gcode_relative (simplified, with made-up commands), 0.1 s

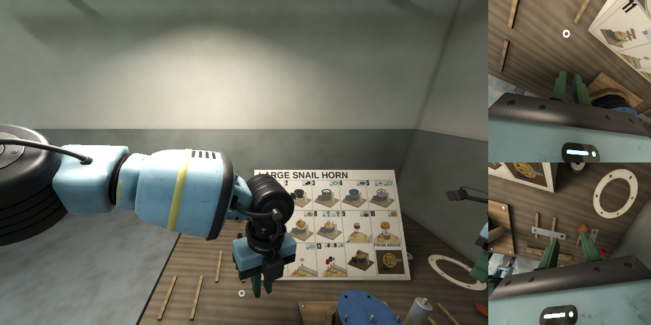R 488 -508 125, 0 1 -100, 46 -89 -1, 41. L 468 -37 100, -1 0 -100, 34 -94 0, 15. Base. Camera 219 0 465, 94 0 -34, 0 -100 0

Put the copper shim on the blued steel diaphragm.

T1 G91 G1 X-2.9 Y-12.9 Z-17.4 A-0.2 B0.0 C0.4 S41.1
